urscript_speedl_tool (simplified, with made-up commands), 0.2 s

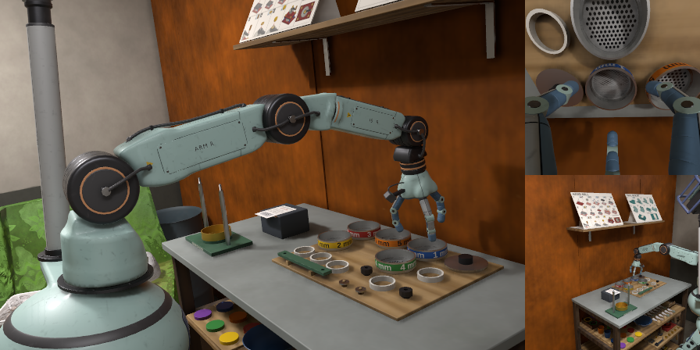R 359 412 1171, 13 99 7, 2 -7 100, 105, tips 0 -61 147, 52 30 147, -52 30 147. Base. Camera 498, -2 19 98, 99 12 0

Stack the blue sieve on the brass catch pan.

speedl(in_tool([-0.002, -0.010, 0.063, -0.04, -0.04, -0.01]), a=5)
rq_move(67)
set_thumb([0.000, 0.000, 0.000])
set_index([0.000, 0.000, 0.000])
set_middle([0.000, 0.000, 0.000])
set_base([0.000, 0.000, 0.00])
